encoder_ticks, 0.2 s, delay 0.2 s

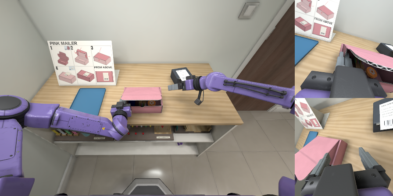R joints 117 54 49 102 -51 -25 10, 606 -166 142, 49 59 -65, 46 -80 -38, 93. L joints 95 38 53 123 -155 -101 156, 554 131 101, 98 3 -21, 5 -100 7, 6. Torso joints 707. Base. Head 0 50. Camera 127 -1 619, 64 0 -77, 0 -100 0
3380,2667,2608,3213,1471,1762,2158,93,3126,2483,2645,3446,281,902,3818,6,707,0,0,2048,2047,2617

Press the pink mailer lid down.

3121,2569,2885,2959,1808,1485,1836,93,3125,2482,2645,3444,278,900,3821,0,707,0,0,2048,2048,2617
